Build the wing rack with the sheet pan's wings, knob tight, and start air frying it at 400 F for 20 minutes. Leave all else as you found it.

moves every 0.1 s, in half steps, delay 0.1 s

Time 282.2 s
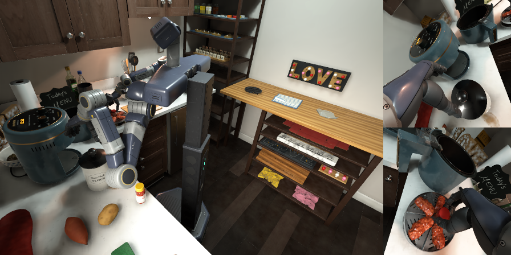C534 R371680557500600500408500461025t526526624i522570626m505562624r490543556l478542551e459608607 L395634421500600500593500464096t515512623i521394624m504394625r487393622l472396602e445648379

Rt500497500i499503500m500504500
Rt495494500i500505500m501508501r500499502l500500502
R502498499t492496500i501502500r500498506l501498505
Rt492498500i502499500m501505501r500498504l500499503
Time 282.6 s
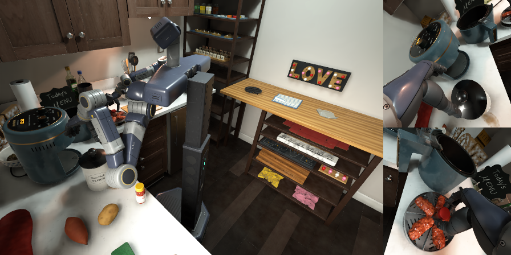C534 R371680557500600500408500462036t522521624i522574626m505570625r490542558l478541553e459608607 L395634421500600500593500464096t515512623i521394624m504394625r487393622l472396602e445648379

Rt494500500r500499507l501498505
Rm501501500r500499505
Rt498500500r500499505
Rr500500502l500500502
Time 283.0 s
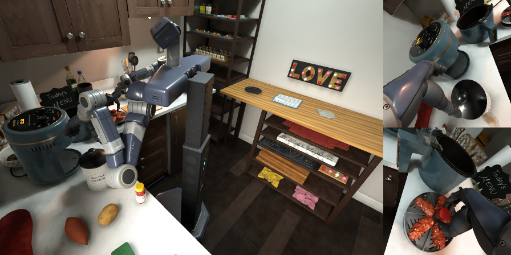C534 R371680557500600500408500461036t516521624i524572626m506572625r490540565l479539558e459608607 L395634421500600500593500464096t515512623i521394624m504394625r487393622l472396602e445648379

R504498500500506500500r500500501
R504498498500512500500e494484497
R503500496500520500500
R504500495500528500500
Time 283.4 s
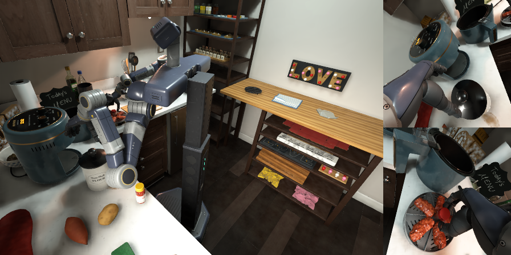C534 R371680556500600500405500470036t516521624i524572626m506572625r490540566l478540559e458605607 L395634421500600500593500464096t515512623i521394624m504394625r487393622l472396602e445648379

R504498495500530500500
R505500497500528500500e486490491
R504500498500522500500
R502498499500516500500
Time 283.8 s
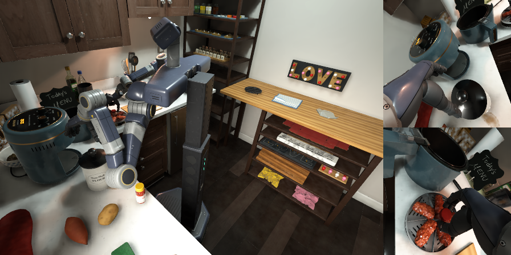C534 R372680556500600500400501490036t516521624i524572626m506572625r490540566l478540559e456603606 L395634421500600500593500464096t515512623i521394624m504394625r487393622l472396602e445648379

R502496499498508501500
hold
R503500501
hold
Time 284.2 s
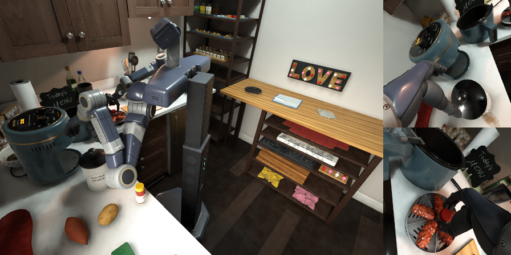C534 R372680555500600500400500494036t516521624i524572626m506572625r490540566l478540559e456604606 L395634421500600500593500464096t515512623i521394624m504394625r487393622l472396602e445648379

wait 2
Rt499505500i500493500m500495500
hold
Rt499505500i500493499
Rt500505500i500498499m500495500
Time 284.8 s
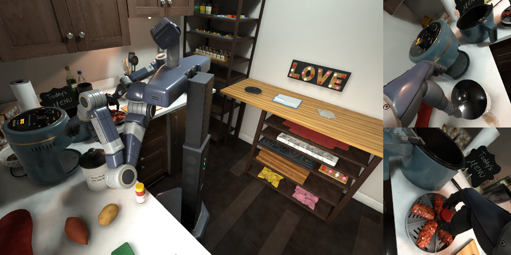C534 R372680555500600500400500494027t515525625i524567626m506567625r490540566l478540559e456604605 L395634421500600500593500464096t515512623i521394624m504394625r487393622l472396602e445648379

Rt501511497i499492498m500495498r500500499
Rt503525492i498486496m499489496r500500497l501500498
Rt503532487i497482494m499486493
Rt503531488r500500497l501501497
Rt504531488i497481494m500484494r500500497
R501498502t504532488m500484494l501500498
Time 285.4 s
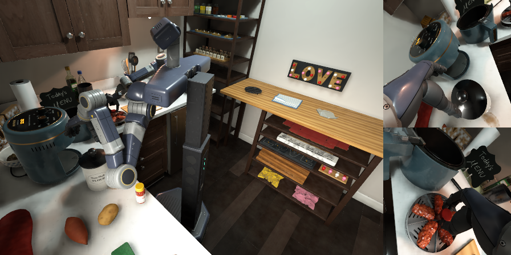C534 R372680555500600500400500493023t515528624i524565625m506566625r490540563l479540557e456604606 L395634421500600500593500464096t515512623i521394624m504394625r487393622l472396602e445648379

R501498502502502499500t504533487r500500497l500500498
hold
Rt504535485i497481493m499484493r500501497l500500498
Ri496480493m499483493r500501497l500501498
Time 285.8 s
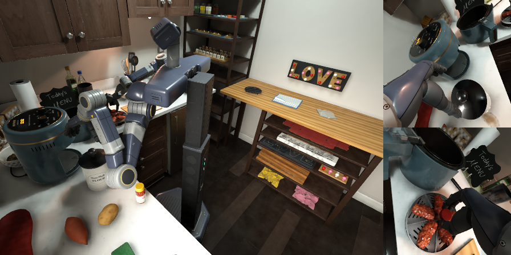C534 R372680555501600500400501494023t515527624i525565626m506566625r490540560l478540554e456603605 L395634421500600500593500464096t515512623i521394624m504394625r487393622l472396602e445648379

Rt505536484m499483492l500501498
R503492501r500501498l500501498
R501476502
R500448500
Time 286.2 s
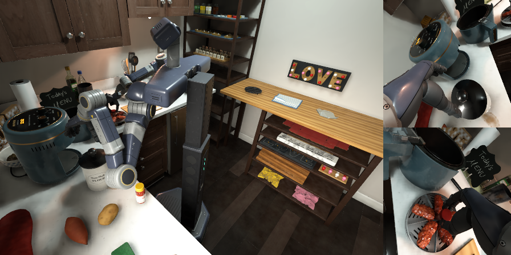C534 R372680556501600500400501494023t515528624i523565626m506566625r490541557l478541552e456603605 L395634421500600500593500464096t515512623i521394624m504394625r487393622l472396602e445648379

R504420498i498478492r500502499e513452502
R506396499e516442501
R506384503e521444500
R503384505e516468501
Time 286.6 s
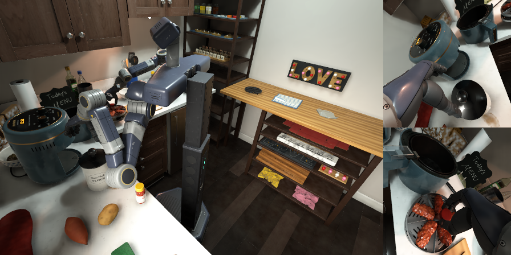C534 R372661556500600500400500494022t516528624i526564626m506566625r490543556l478542551e459591606 L395634421500600500593500464096t515512623i521394624m504394625r487393622l472396602e445648379

R493386504500502500500e504492500
R474396493498504501500e477498487
R448414471500504500500
R429432452500504500500
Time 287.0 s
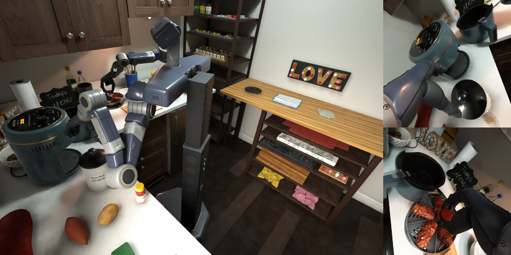C534 R368639555500600500400500496022t516528624i526564626m506566625r490543556l478541551e455589602 L395634421500600500593500464096t515512623i521394624m504394625r487393622l472396602e445648379

R420450438501504502500
R418468435501504502500e418492426
R415482434501504502500e422498417
R416498436499504503500e425508411
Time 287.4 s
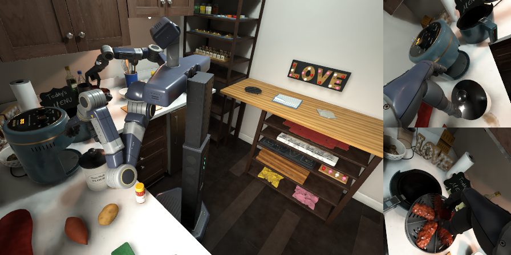C534 R349630542501600500400501499022t516528624i526564626m506566625r490543556l478541551e437587586 L395634421500600500593500464096t515512623i521394624m504394625r487393622l472396602e445648379

R420516434499504503500e433520409
R424526438501504502500e443526406
R432528445e452530405
R446524454e466524414
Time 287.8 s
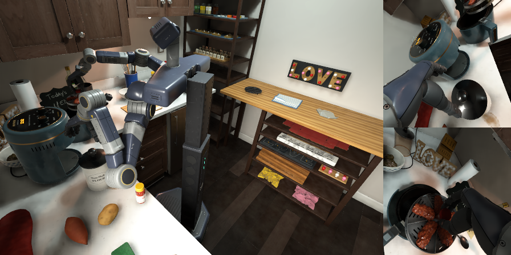C534 R330635528501600500400501502022t516528624i526564626m506566625r490543556l478541551e423592565 L395634421500600500593500464096t515512623i521394624m504394625r487393622l472396602e445648379

R463516470501502502500
R481506485
R496500497
hold
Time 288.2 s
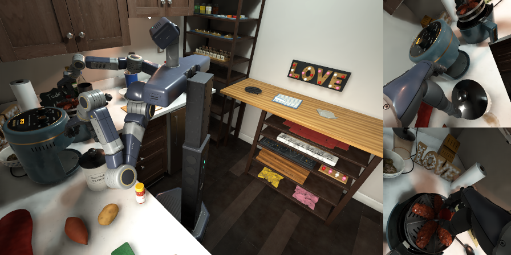C534 R322639521501600500400501503022t516528624i526564626m506566625r490543556l478541551e420595555 L395634421500600500593500464096t515512623i521394624m504394625r487393622l472396602e445648379

hold
hold
R504494500501500502500
hold
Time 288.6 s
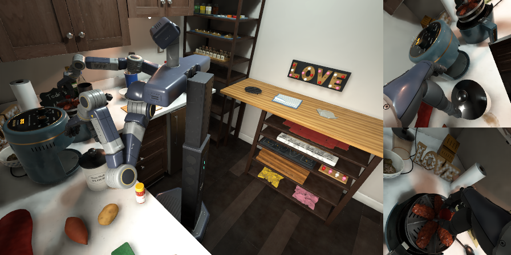C534 R322639521500600500400500503022t516528624i526564626m506566625r490543556l478541551e420595556 L395634421500600500593500464096t515512623i521394624m504394625r487393622l472396602e445648379

hold
Ri494479491
hold
hold
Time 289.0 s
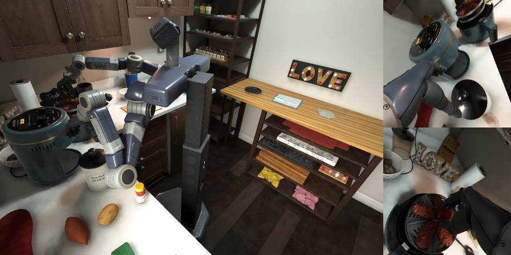C534 R322639521500600500400500503022t515528624i525564626m505566625r490543556l478541551e420595556 L395634421500600500593500464096t515512623i521394624m504394625r487393622l472396602e445648379

hold
hold
hold
R505496502498500501500
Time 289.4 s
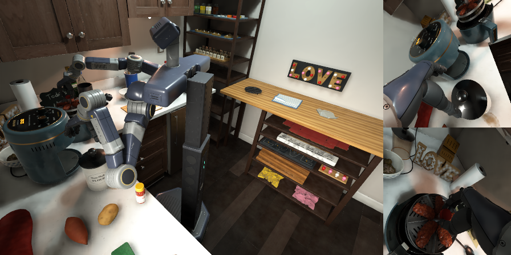C534 R322639521500600500400500503023t516528624i524565626m505566625r490543556l478541551e420595556 L395634421500600500593500464096t515512623i521394624m504394625r487393622l472396602e445648379

R505502502
R507504501498500501500
R506504499498500501500t503535485i497479492
R504504500496500502500
